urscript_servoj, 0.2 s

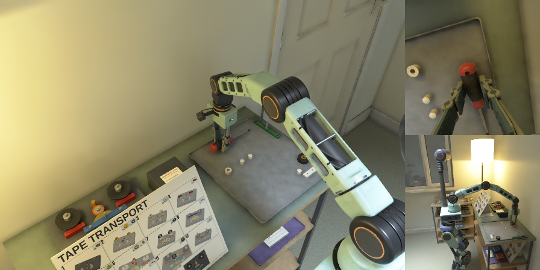R joints 6 65 -9 58 9 57 76, 672 -130 30, 1 -2 -100, 100 -2 1, 31. Torso joints 373. Base. Camera -59 577 1056, 55 -46 -70, -65 -76 0
servoj([0.1117, 1.1334, -0.1658, 1.0172, 0.1573, 0.9923, 1.3232])
rq_move(198)
set_torso([0.373])
set_base([0.000, 0.000, 0.0000])

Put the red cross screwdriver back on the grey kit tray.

servoj([0.1225, 1.1388, -0.1570, 1.0133, 0.1653, 0.9936, 1.3118])
rq_move(170)
